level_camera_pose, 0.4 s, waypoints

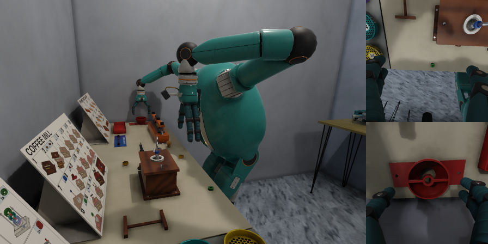R -334 346 1714, -1 100 -1, -95 -1 -32, 106, tips 0 -62 145, 12 61 146, -12 61 147. L 15 191 667, 0 100 -1, -28 0 96, 126, tips 0 75 145, 12 -74 147, -12 -74 147. Base. Camera 442, 0 24 97, 100 -2 0
R417587678499600499405499468106t500500500i500500500m500500500 L504548417500600499472500596126t500500500i500500500m500500500 B500500500

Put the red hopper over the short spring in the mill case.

R416597678499600500405499469106
